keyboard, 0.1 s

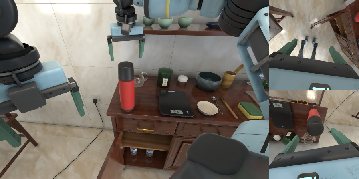R -33 183 485, -4 99 16, -97 0 -26, 110. L -175 207 161, 0 100 0, 79 0 61, 110. Camera 897, 0 59 81, 100 0 0

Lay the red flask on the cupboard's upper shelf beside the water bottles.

-
